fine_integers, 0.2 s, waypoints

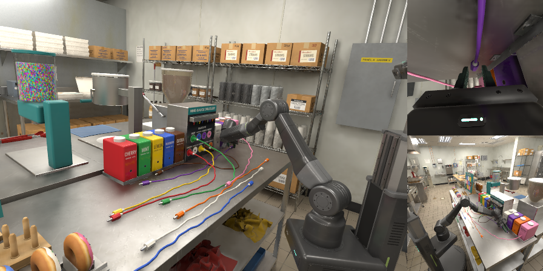R 431 -655 25, -16 -69 -70, 96 -27 5, 30. Base. Camera 508 891 471, 7 -97 -25, -99 -9 7
43147,-65465,2486,20187,14944,-7937,3037,0,0,0

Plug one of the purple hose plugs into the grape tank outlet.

43168,-65438,1713,20233,14864,-7965,37,30,-33,10
